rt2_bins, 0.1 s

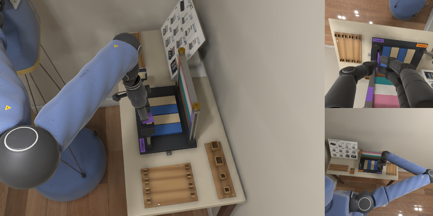R 538 -417 1113, 17 -1 -99, 3 100 0, 0, tips 0 -13 176, 15 9 177, -15 8 178. Base. Camera 456 -1074 2066, 13 57 -81, 97 -22 0

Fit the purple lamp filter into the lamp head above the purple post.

0 127 128 126 128 128 128 255 128 128 128 128 128 128 128 128 128 128 128 128
